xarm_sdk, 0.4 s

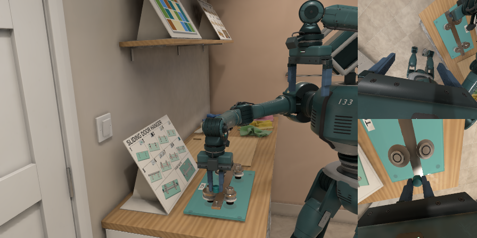R 594 -29 105, 0 1 -100, -74 67 1, 23. L 389 148 434, 0 0 -100, 0 -100 0, 110. Base. Camera 1065 803 570, -38 -90 -23, -92 40 -5
right.set_servo_cartesian([594.0, -28.7, 105.1, 179.5, 0.5, -132.0])
right.set_gripper_position(178)
left.set_servo_cartesian([389.3, 148.5, 434.1, 180.0, 0.0, 0.1])
left.set_gripper_position(850)
base.move(0.0, 0.0, 0.0)

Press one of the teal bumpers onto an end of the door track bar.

right.set_servo_cartesian([595.8, -27.8, 105.3, 179.5, 0.5, -131.5])
right.set_gripper_position(109)
left.set_servo_cartesian([389.2, 148.0, 434.1, 180.0, 0.0, 0.0])
base.move(-0.1, -0.1, 0.0)
